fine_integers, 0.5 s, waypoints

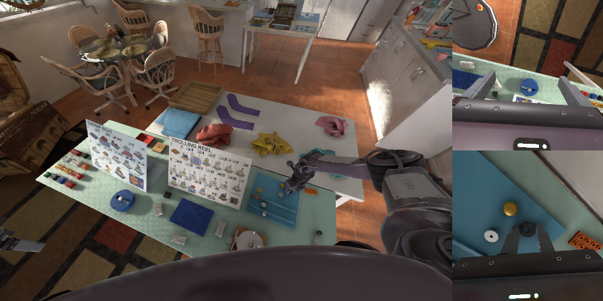R 436 -411 20, 0 0 -100, 25 -97 0, 28. L 277 533 356, 0 0 -100, 34 94 0, 110. Base. Camera 128 -10 851, 60 -9 -79, -15 -99 0
43577,-41123,1996,31140,3940,8,2826,27682,53335,35620,-5404,-30946,7,11000,0,0,0

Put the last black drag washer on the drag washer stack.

43262,-40573,6787,31071,4372,-40,2428,27705,53330,35619,-5406,-30956,-3,11000,-3,8,-1
